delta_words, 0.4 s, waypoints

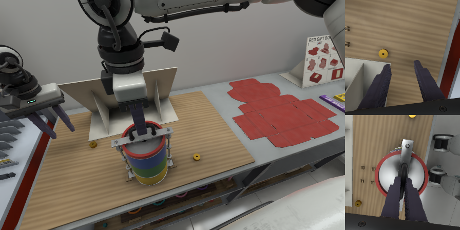R -80 278 233, 0 100 0, 29 0 -96, 9. L -390 392 313, 0 100 0, -83 0 -55, 46. Base. Head -21 45. Camera 533, 0 71 71, 100 0 0

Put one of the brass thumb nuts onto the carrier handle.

R right 0 open 27 E500500
